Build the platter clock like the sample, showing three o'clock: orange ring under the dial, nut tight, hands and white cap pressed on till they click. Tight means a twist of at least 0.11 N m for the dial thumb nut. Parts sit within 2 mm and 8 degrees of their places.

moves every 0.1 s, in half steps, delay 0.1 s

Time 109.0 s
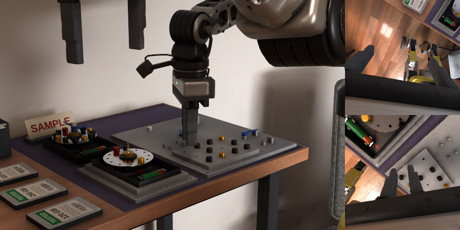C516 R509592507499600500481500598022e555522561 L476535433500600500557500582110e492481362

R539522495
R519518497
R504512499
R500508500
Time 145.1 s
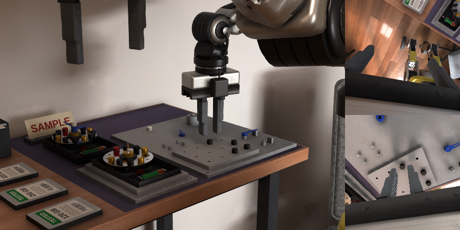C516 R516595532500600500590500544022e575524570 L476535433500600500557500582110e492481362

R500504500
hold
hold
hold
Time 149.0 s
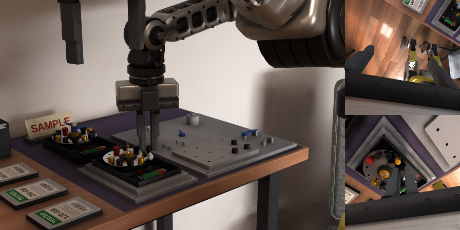C516 R485594503500600500598500519011e541526547 L476535433500600500557500582110e492482362

R500508500
hold
hold
hold
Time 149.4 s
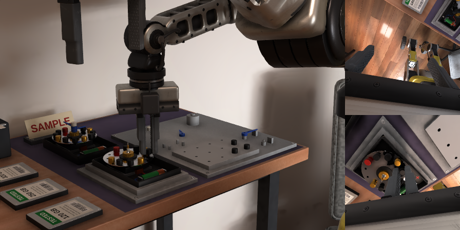C516 R485595503500600500598500519011e541526547 L476535433500600500557500582110e492482362

R500502500
R501506499
R501506499
R500502500500500500506
R500500500
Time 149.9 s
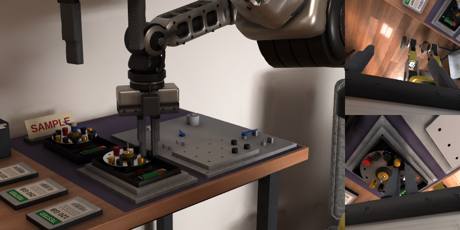C516 R485596503500600500598500519011e541527547 L476535433500600500557500582110e492482362

hold
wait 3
R500492500
R504482502
R532476512
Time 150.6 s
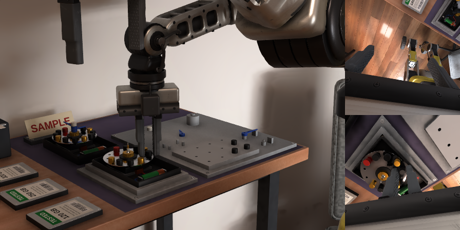C516 R485595503500600500598500519017e541526547 L476535433500600500557500582110e492482362

R564476524500500500505
R586484531
R594492534
R597500534
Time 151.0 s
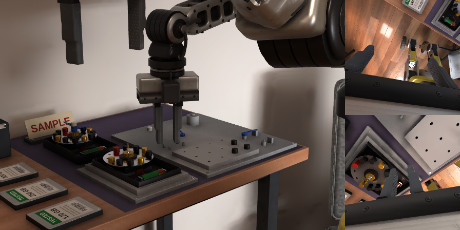C516 R497590507500600500598500519022e549523556 L476535433500600500557500582110e492482362

R597506534
R594510534
R586516531e577500536
R565520522e558500523
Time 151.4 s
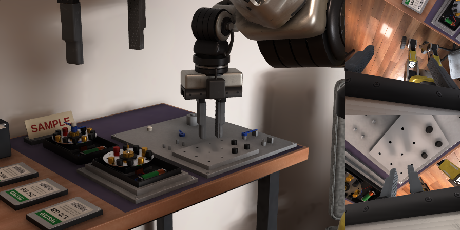C516 R520592516500600500598500519022e570523569 L476535433500600500557500582110e492482362

R543522515
R519518507
R507512502
R500508500
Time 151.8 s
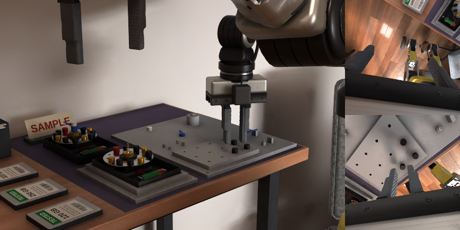C516 R528596519500600500598500519022e575524570 L476535433500600500557500582110e492481362

hold
R500502500
hold
hold
hold
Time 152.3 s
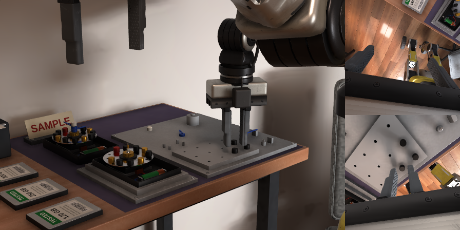C516 R528597519500600500598500519022e575524570 L476535433500600500557500582110e492481362

R499506501
R499514501
R500518500
R500516500
R500510500
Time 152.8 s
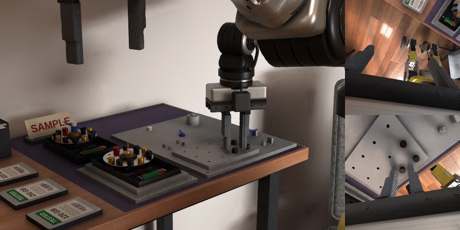C516 R528599519500600500598500519022e575526570 L476535433500600500557500582110e492481362

hold
hold
R500500500500500500487
hold
